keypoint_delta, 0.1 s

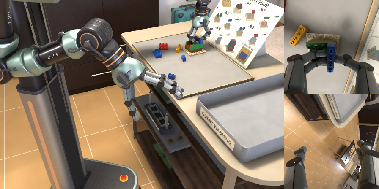R 21 469 603, 61 77 -17, 76 -63 -12, 126, tips 0 -75 146, 12 74 147, -12 74 147. L 271 660 1358, -1 100 0, 92 1 40, 10, tips 0 12 125, 12 -16 130, -12 -16 131. Base. Camera 712, -2 59 81, 100 3 0

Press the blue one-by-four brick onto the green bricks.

R506499504498500499499501499i500500500m500500500 L505508503491500497511500505t500496501i500510498m500510497 B500500500
